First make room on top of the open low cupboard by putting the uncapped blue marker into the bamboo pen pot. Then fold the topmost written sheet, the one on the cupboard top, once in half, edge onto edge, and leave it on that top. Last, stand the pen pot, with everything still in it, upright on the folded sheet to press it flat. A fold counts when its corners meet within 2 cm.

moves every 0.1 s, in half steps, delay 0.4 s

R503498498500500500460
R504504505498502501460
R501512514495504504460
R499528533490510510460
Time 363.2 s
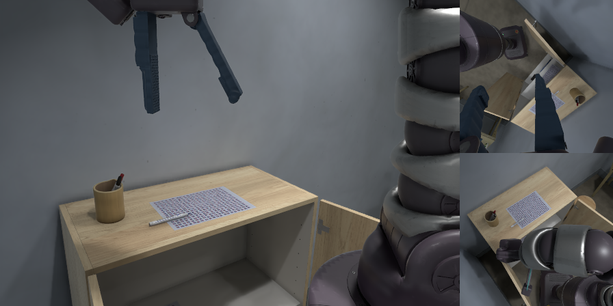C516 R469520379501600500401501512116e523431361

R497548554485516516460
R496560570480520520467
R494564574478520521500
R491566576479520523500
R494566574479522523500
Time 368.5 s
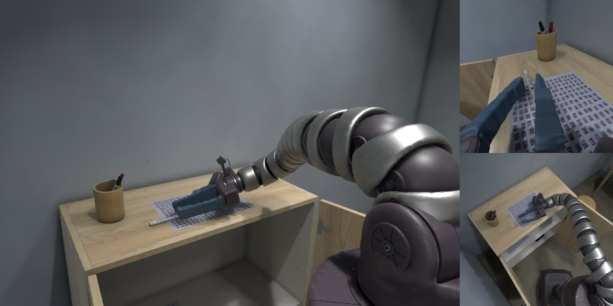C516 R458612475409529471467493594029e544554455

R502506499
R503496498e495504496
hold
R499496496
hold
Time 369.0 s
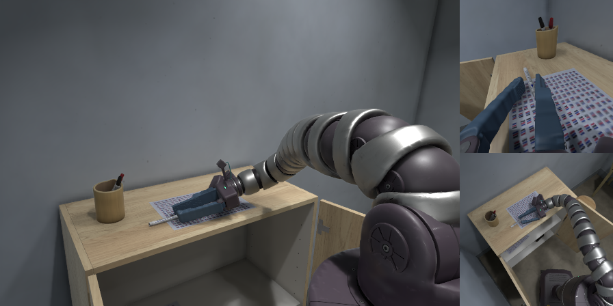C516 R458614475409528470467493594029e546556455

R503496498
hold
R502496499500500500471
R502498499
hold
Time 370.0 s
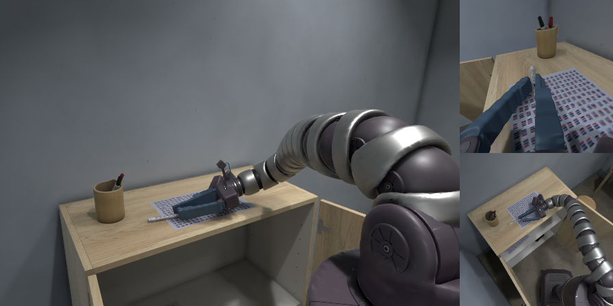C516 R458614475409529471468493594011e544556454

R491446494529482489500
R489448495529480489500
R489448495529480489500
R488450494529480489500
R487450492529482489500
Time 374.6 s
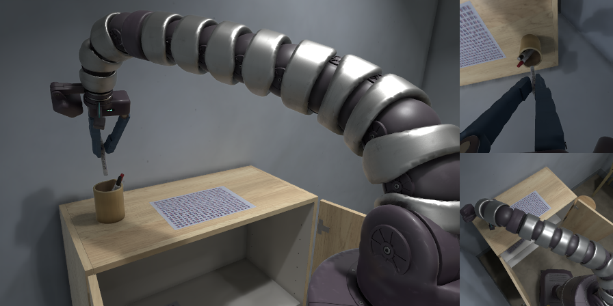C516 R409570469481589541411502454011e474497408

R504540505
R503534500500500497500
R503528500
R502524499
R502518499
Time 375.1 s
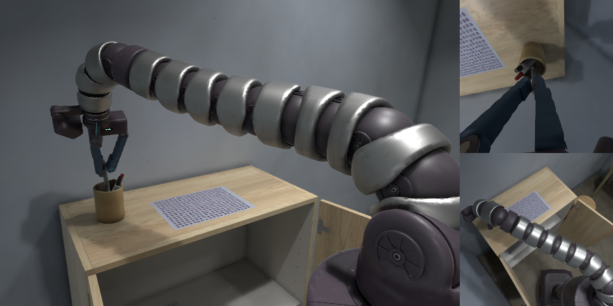C516 R408585472487593535411505454011e467514412

R503510498
hold
hold
hold
hold
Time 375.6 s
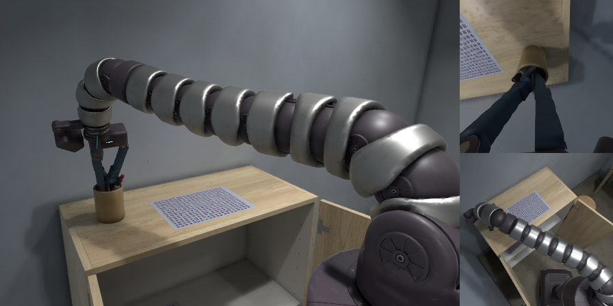C516 R408593474488593536411506454011e467518413

hold
hold
R505496496
hold
hold
hold
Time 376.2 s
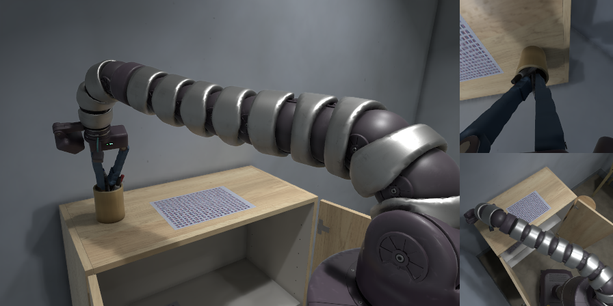C516 R408593473488593536411506454011e467518413

hold
hold
hold
R504496495500500500510
R504496495500500500505
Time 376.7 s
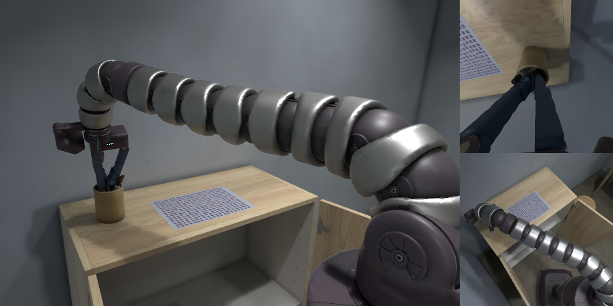C516 R408593473488593536411506454011e467517413

hold
hold
R502490496
R498480494
R499460491
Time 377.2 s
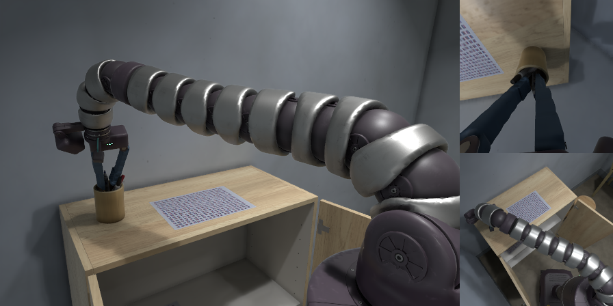C516 R408593473488593536411506454016e467517413

R499440488
R505430489
R514432492498500501500
R532452499494500499500e517476510
R549472506492498499500e533486528
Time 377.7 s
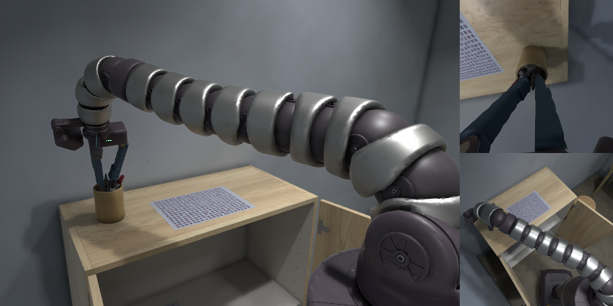C516 R408586472488593536411506454016e466514412

R565500514489496498500e552502541
R584522520486496498500e566518553
R594534523482496499500
R594538523482494499500
R593540526480494497500e567500558
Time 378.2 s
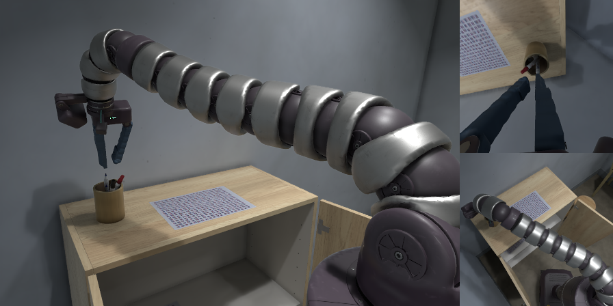C516 R415576473488594532412505453016e474508417

R592538524480496497500e562490554
R588534522483496497500
R592534524484496499500
R595538525483496497500
R588546525486496498500
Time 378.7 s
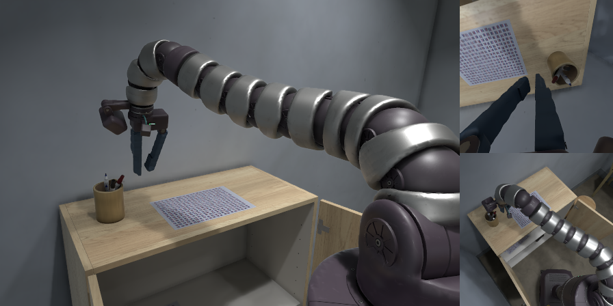C516 R441587480489598515414498449016e494510431

R574554520489496498500
R562562514492498499500
R548564512
R533550508
R522532503
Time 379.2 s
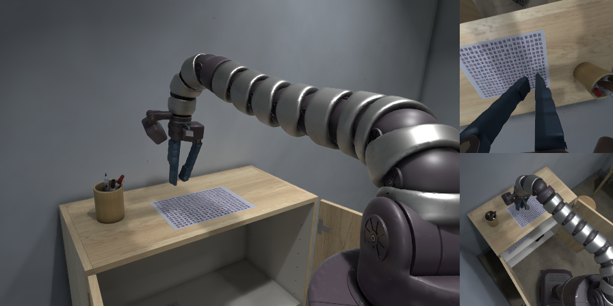C516 R462598487489599503416493446016e511519443

R512514499
R504500499
hold
hold
hold
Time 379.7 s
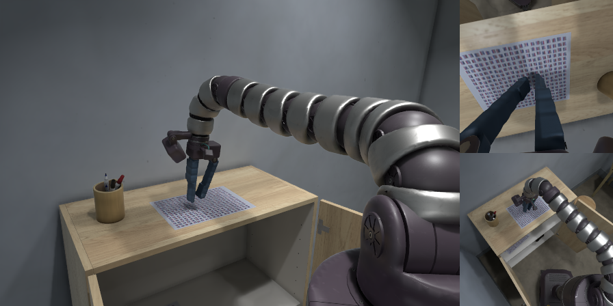C516 R472613490490600499416491446016e516524445

hold
hold
R499496498
hold
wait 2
R503498498500500500540
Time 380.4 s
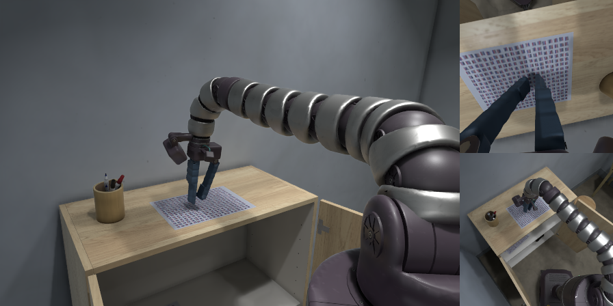C516 R472613490490599500416491446016e516524445

R502504499500500500540
R500510500500498500540
R500514500500498500540
R503514500500500500521
R504514499
R503508498
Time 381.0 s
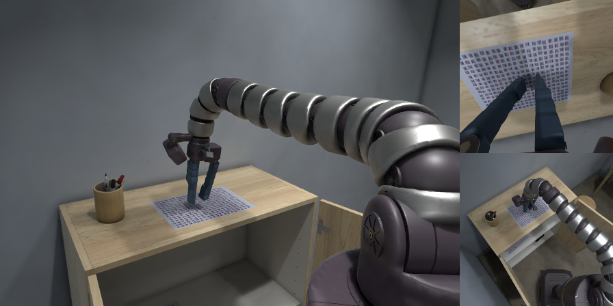C516 R471614490490600499417491445055e515526446

R502504496
hold
hold
hold
R500498497
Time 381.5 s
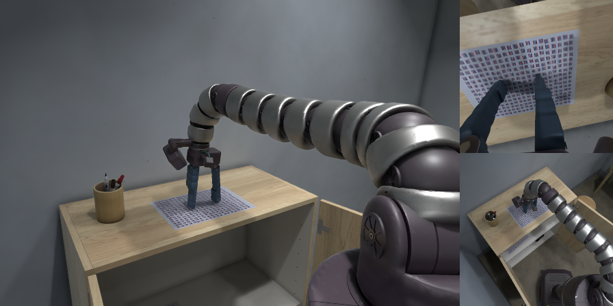C516 R472618491490600499417491445076e515529446

R500504497
R504508492
R508510484497500500500
R513512478493500498500
R517512473490500497500
R515510477
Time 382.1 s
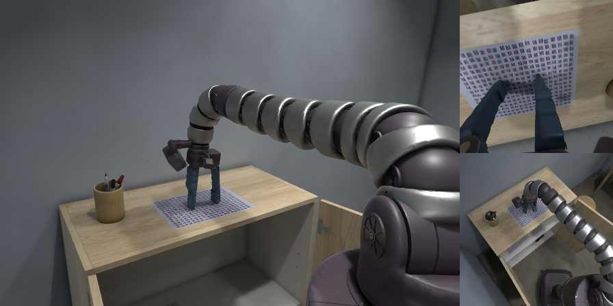C516 R471619491490600500417492446076e515528446

hold
hold
hold
R503510490497502502468
hold
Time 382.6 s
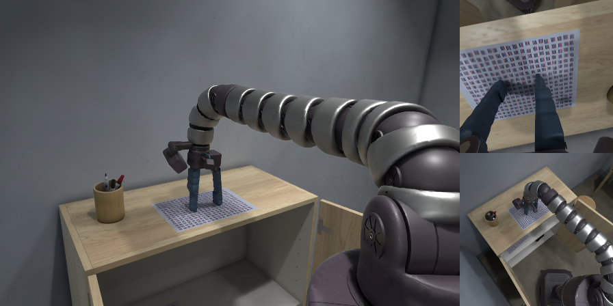C516 R474619487493600497417492445076e515527445

hold
R499510491
hold
hold
hold
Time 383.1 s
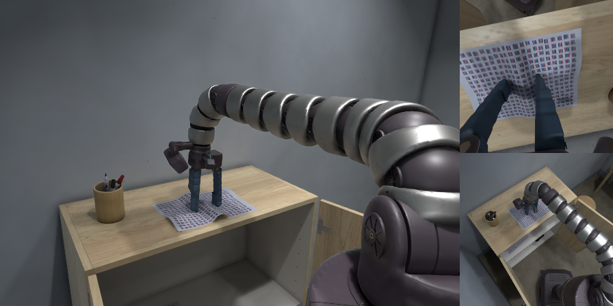C516 R475619487494600497416493446046e515527445

hold
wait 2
R497510492498500501460
R497510492498500501460
R498510494498500501460
R500510493500500503473
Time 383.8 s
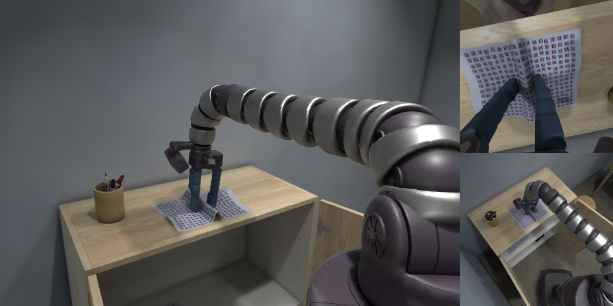C516 R475619487493600496416492446044e515528446

hold
R500510493500500500500
hold
hold
R500506493
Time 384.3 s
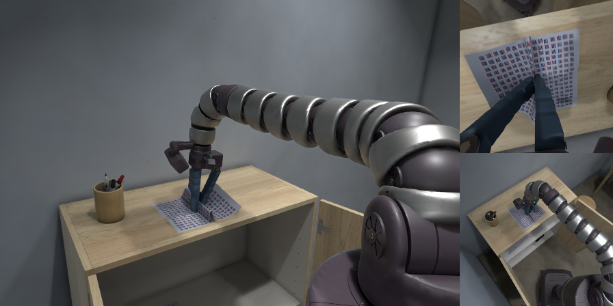C516 R474619487492600496416491446001e516528446

R501498494498500501500
R501482494497500502500
R503462498496500505500
R506446498495500506500
R508438497495500506500e511452512
R506438498491500509500e509438513
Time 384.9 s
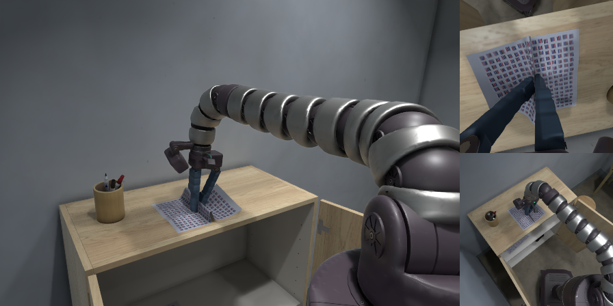C516 R474619487492600495416491446001e516528446

R504432499491502511500e513446515
R508440501489506515500e525460514
R511436502488508521500e540466521
R512440503486510525500e550480525
R510458503483512527500e556504526
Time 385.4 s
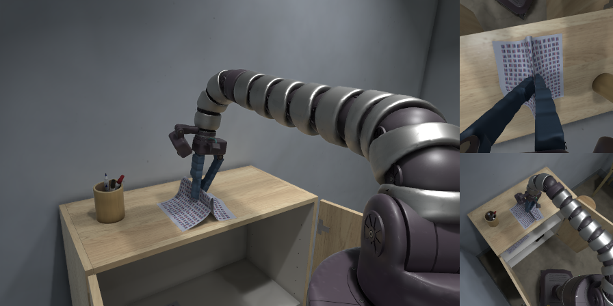C516 R475603487484598489417481448001e520515448

R506472508484514529500
R505484511487516529500
R508494511487518529500
R508502511488520531500
R509514516491522529500
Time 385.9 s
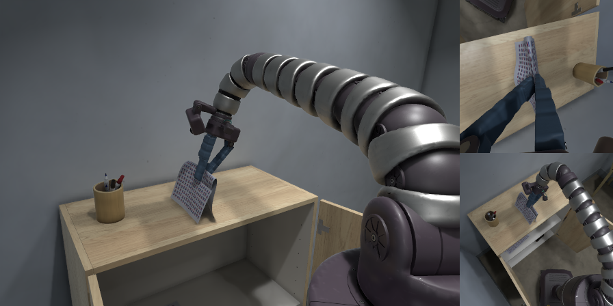C516 R477591489463591481419458459001e534509453

R511530519492524526500
R513542521495524521500
R514550519498522514500
R516548515500516507500
R517548513500510500500
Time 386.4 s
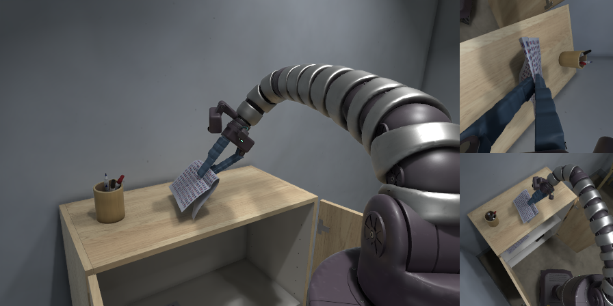C516 R478593493437575481428434479001e549516457

R517544510
R517540510502502493500
R516532508502502493500
R511520505
R506510501500500497500
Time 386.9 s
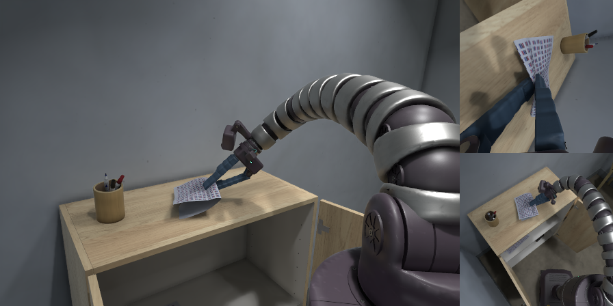C516 R483608498428568488432427490001e555526458

R504502499500500497500
hold
hold
R500496497
R500496497500500500526
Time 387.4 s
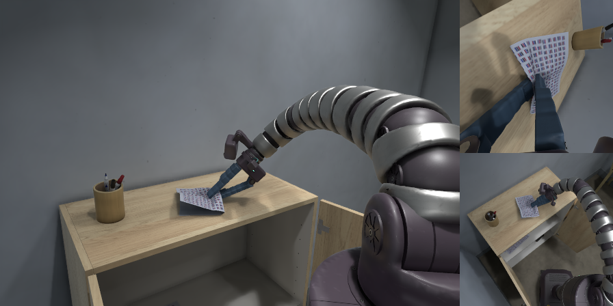C516 R485613500430571489430430490001e556530458

hold
hold
hold
hold
R507498500
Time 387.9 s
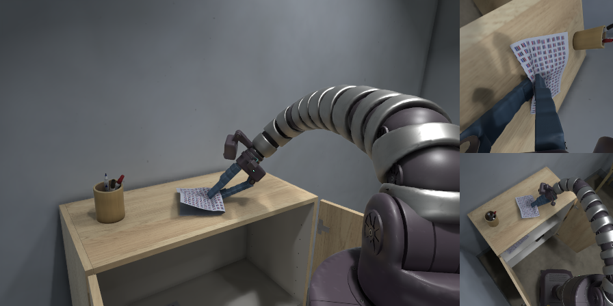C516 R485613500431571489429430490015e555530458

R514496499
R526490501
R534484502501500502500
R537470503504498502500
R536456501507494500500
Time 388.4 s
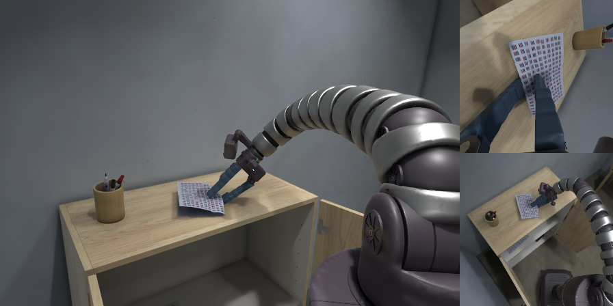C516 R485613500431571489429430490026e556529458

R530444500512490499500
R519438499516488501500
R496442495520484503500
R478442494527480503500
R461454484530478503500
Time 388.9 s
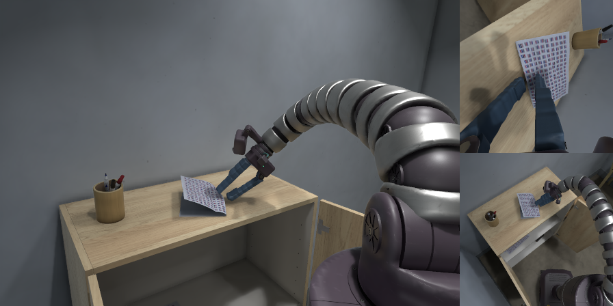C516 R494606502431572491430430485027e562521457

R451466474530478503500
R444478464530478503500
R437494454530480503500
R431500449530480503500e436472467
R428508446528478502500e431480466
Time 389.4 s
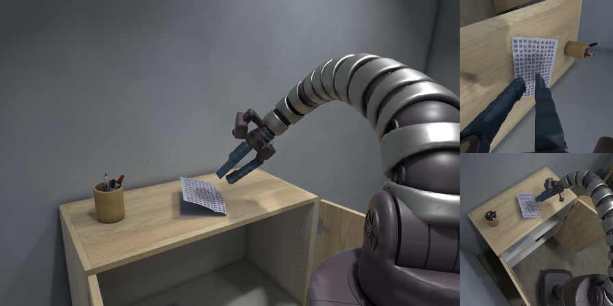C516 R490593500430571496436435458027e558507452

R423508442530478503500
R426510443530478503500
R427508444530478500500
R426508443530478500500
R427508444530480503500
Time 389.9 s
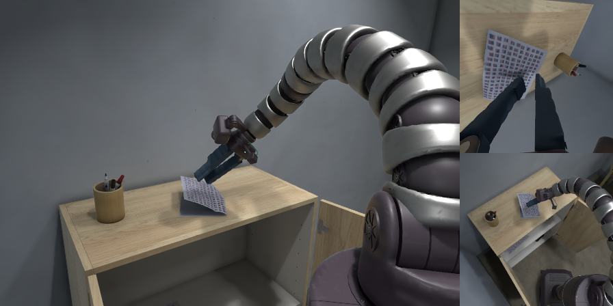C516 R468593486428569503451451428027e540500442

R428510441530480503500
R426506443530478503500
R426508443530478500500
R429506447528480502500
R436504450527482503500
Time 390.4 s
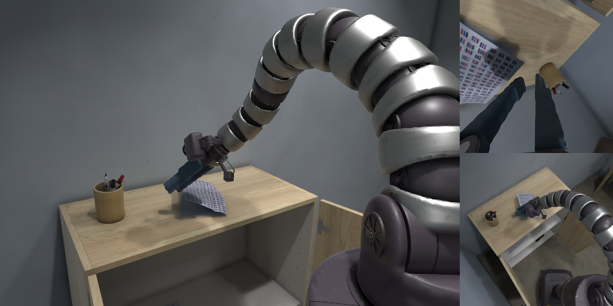C516 R450596473425566507466471411027e521499430

R453504460520486503500
R471502474513490501500
R488498487
hold
hold
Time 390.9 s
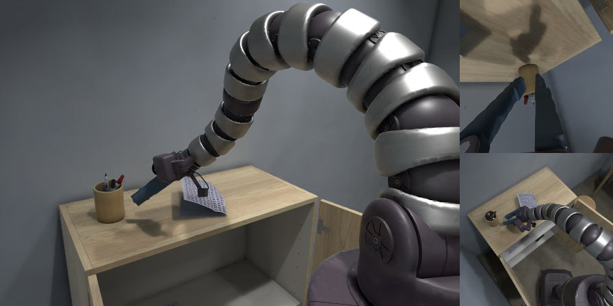C516 R430599459422562510484496401027e505503418

hold
R499498498501500502540
R494500499501500502540
R488502501500500500540
R484504502500500500540
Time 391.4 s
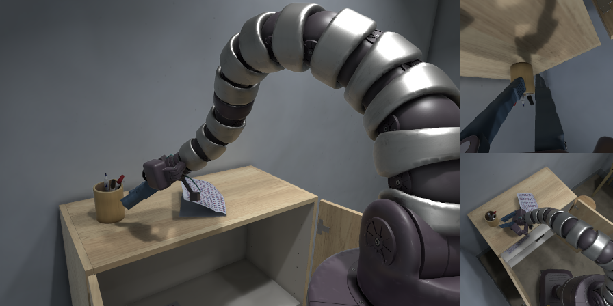C516 R428600457422562510487500401027e503503417

R478506501500502500540
R470508500501502502530
R460510502501500502500
R455514506
R450518509
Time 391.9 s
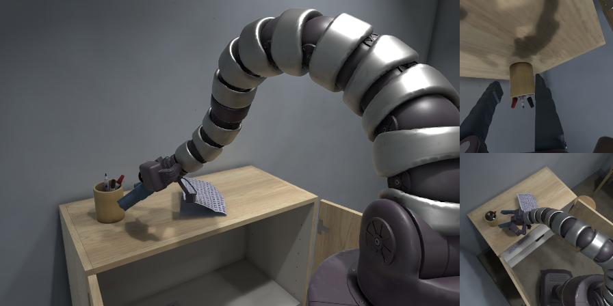C516 R424602458422562510486500401099e502506418

R443518507
R448520506
R452512505
R466510505
R479504505
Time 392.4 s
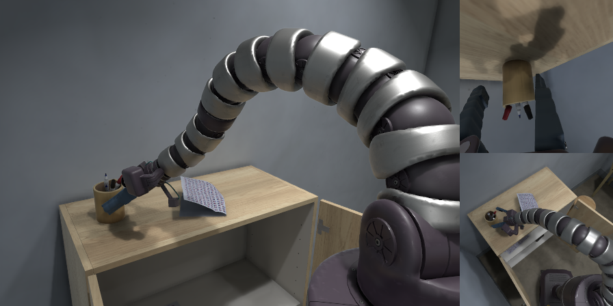C516 R410607461422562510487499401115e498514423

R491498501
hold
R503498498
hold
hold
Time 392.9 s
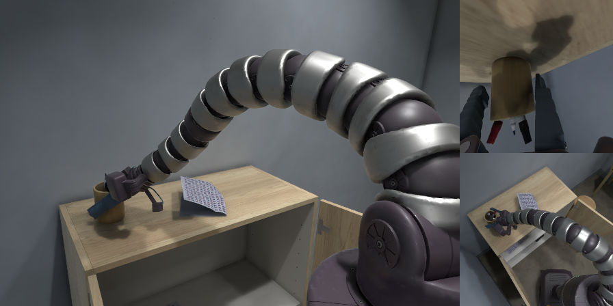C516 R401610462422562510487500401115e494520425

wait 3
R502496496
hold
R502496496
hold
R502496496500500500460
R502496496500500500460
R502496496500500500460
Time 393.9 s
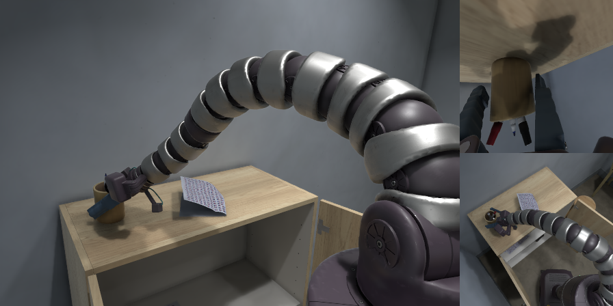C516 R401610462422562511487500401115e494520425

R502496496500500500460
R502496496500500500490
R502496496500500500490
R502496496500500500490
hold
